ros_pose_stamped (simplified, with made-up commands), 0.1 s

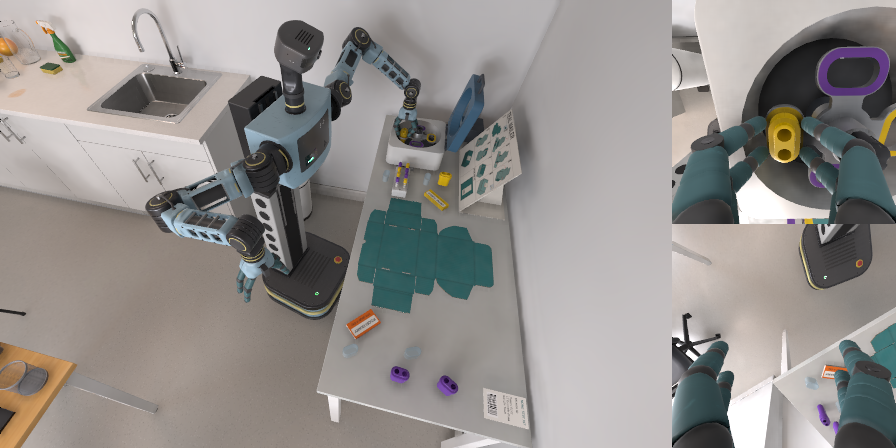R 217 -471 272, 0 0 -100, 34 94 0, 112, tips 19 -66 131, 19 66 131, -19 66 131, -19 -66 131. L 266 571 111, 0 -1 -100, 97 23 0, 35, tips 19 25 130, 19 -26 131, -19 -25 131, -19 26 130. Base. Camera 612 -759 1094, -30 54 -79, 88 47 -1
right_pose: {position: {x: 0.2173, y: -0.4708, z: 0.2718}, orientation: {x: 0.175, y: 0.985, z: 0.000, w: 0.002}}
right_gripper: {position: 0.1117}
right_thumb: {thumb_x: 0.0186, thumb_y: -0.0659, thumb_z: 0.1311}
right_index: {index_x: 0.0186, index_y: 0.0657, index_z: 0.1312}
right_middle: {middle_x: -0.0186, middle_y: 0.0657, middle_z: 0.1312}
right_ring: {ring_x: -0.0186, ring_y: -0.0658, ring_z: 0.1312}
left_pose: {position: {x: 0.2662, y: 0.5715, z: 0.1114}, orientation: {x: 0.622, y: 0.783, z: -0.004, w: 0.002}}
left_gripper: {position: 0.0351}
left_thumb: {thumb_x: 0.0187, thumb_y: 0.0254, thumb_z: 0.1305}
left_index: {index_x: 0.0186, index_y: -0.0259, index_z: 0.1308}
left_middle: {middle_x: -0.0186, middle_y: -0.0252, middle_z: 0.1307}
left_ring: {ring_x: -0.0186, ring_y: 0.0255, ring_z: 0.1304}
base: {forward: 0.0000, left: 0.0000, turn_left: 0.000}

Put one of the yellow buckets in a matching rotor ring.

right_pose: {position: {x: 0.2173, y: -0.4706, z: 0.2719}, orientation: {x: 0.175, y: 0.985, z: -0.001, w: 0.001}}
right_thumb: {thumb_x: 0.0186, thumb_y: -0.0658, thumb_z: 0.1312}
right_ring: {ring_x: -0.0186, ring_y: -0.0657, ring_z: 0.1312}
left_pose: {position: {x: 0.2656, y: 0.5716, z: 0.1225}, orientation: {x: 0.622, y: 0.783, z: -0.004, w: 0.002}}
left_gripper: {position: 0.0370}
left_thumb: {thumb_x: 0.0187, thumb_y: 0.0265, thumb_z: 0.1305}
left_index: {index_x: 0.0186, index_y: -0.0259, index_z: 0.1307}
left_middle: {middle_x: -0.0186, middle_y: -0.0252, middle_z: 0.1306}
left_ring: {ring_x: -0.0186, ring_y: 0.0258, ring_z: 0.1303}
base: {forward: 0.0000, left: 0.0001, turn_left: 0.000}
